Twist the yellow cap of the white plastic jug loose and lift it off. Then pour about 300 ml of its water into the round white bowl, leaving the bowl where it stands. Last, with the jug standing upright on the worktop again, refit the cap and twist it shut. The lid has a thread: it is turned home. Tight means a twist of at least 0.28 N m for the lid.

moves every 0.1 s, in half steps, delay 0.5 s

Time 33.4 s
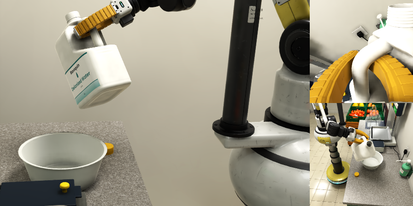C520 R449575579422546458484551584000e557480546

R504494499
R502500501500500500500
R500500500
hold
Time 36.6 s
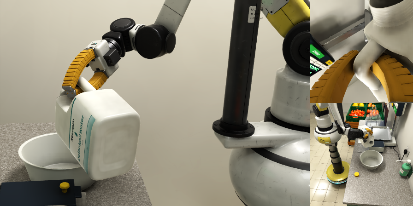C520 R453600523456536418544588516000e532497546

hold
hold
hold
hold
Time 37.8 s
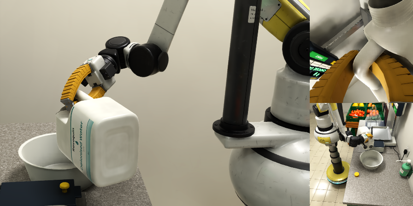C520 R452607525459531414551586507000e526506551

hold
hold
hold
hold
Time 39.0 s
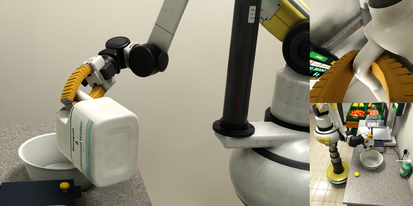C520 R452607525459531414551586507000e526506551

hold
hold
hold
hold
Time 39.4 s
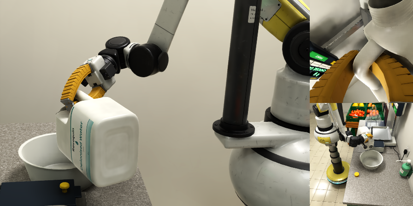C520 R452607525459531414551586507000e526506551

R498496506490500491500
R497496510483500487500
R495498511480500484500
R495498511481500486500
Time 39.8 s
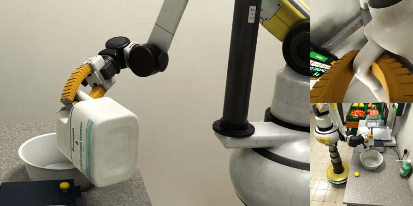C520 R452607525459531414551586507000e526506551

R495494509483500487500
R497492510485500487500
R495494509487502488500
R496494507488502490500
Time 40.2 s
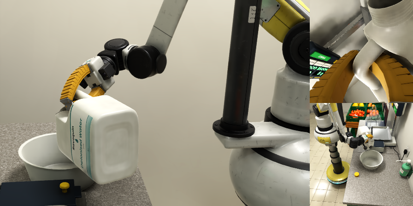C520 R452607527460526412555584500000e525510553

R496494505490500491500
R499494504490500491500
hold
hold
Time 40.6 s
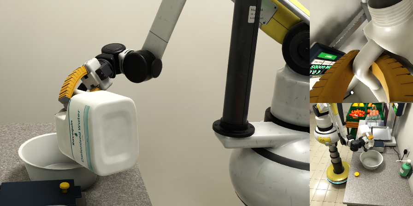C520 R450607528462521410560580493000e523513555

hold
hold
R499496502495500495500
R499494504493500494500
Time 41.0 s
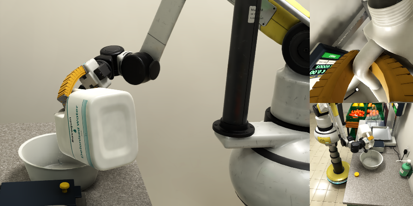C520 R450607529462518409562578489000e523515556

hold
R502496501
hold
hold
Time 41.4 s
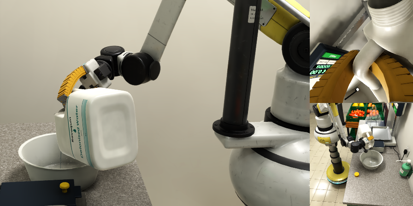C520 R450607529462518409562578489000e523515556

hold
hold
R499494504490500491500
R498494508487500488500
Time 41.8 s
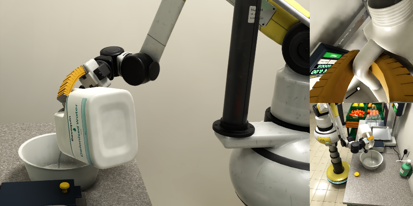C520 R450607530462517409562578489000e522516556

R498496508
hold
hold
hold
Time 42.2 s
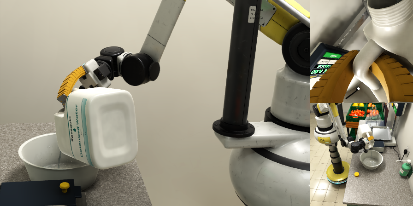C520 R449607530462516409563577488000e522516556

R500494500495500495500
hold
R499496502493500494500
R499496504491500493500
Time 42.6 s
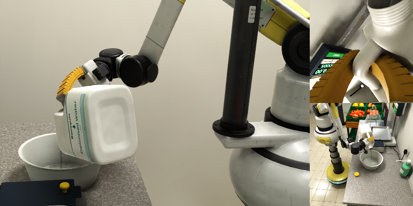C520 R449607531463514408564575486000e522518557

hold
hold
R502496501497500495500
R502496501
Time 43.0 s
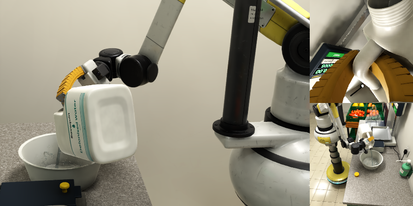C520 R449606531463514408565575485000e522518557

hold
hold
hold
hold
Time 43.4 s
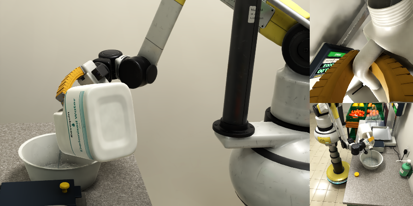C520 R449607531463513408565574484000e521519557

hold
hold
hold
hold
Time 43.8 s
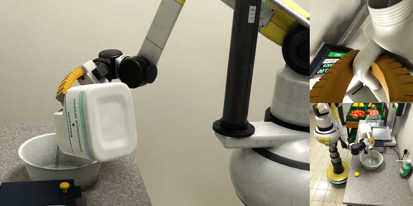C520 R449607531463513408565574484000e522519557

hold
hold
R502496501495500495500
R499496502493500494500
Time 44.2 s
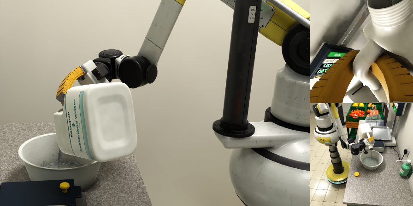C520 R449607531463513408565574484000e522519557

hold
hold
hold
hold
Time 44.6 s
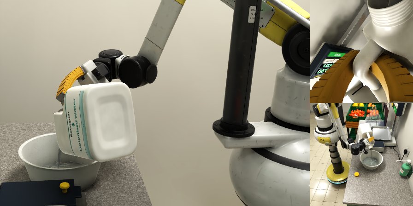C520 R449607531463512408566574484000e521519558

hold
hold
hold
hold
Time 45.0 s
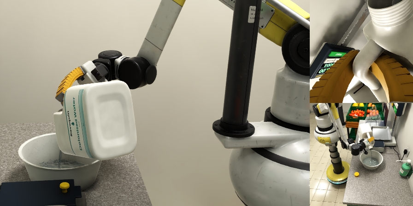C520 R448607531463511408566573483000e521520558

hold
hold
hold
hold
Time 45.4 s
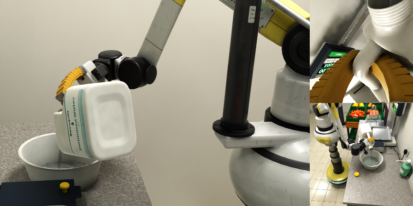C520 R448606531463512408566573483000e521520558

hold
hold
R502496501
hold
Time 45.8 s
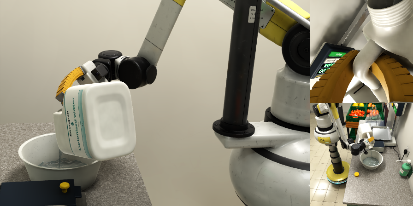C520 R448606531463512408566573483000e521520558

hold
hold
hold
hold
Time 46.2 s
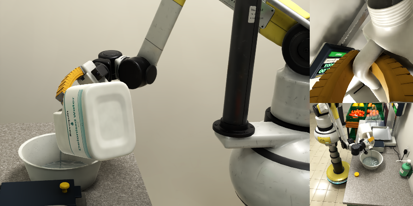C520 R448606531463512408566573483000e521520558

hold
hold
R500496500495500495500
R499496502
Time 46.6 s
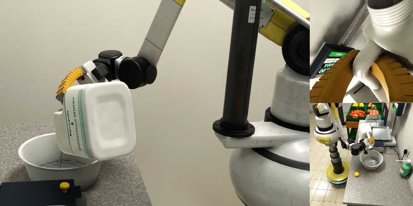C520 R448606531463512408566573483000e521520558

hold
hold
hold
hold
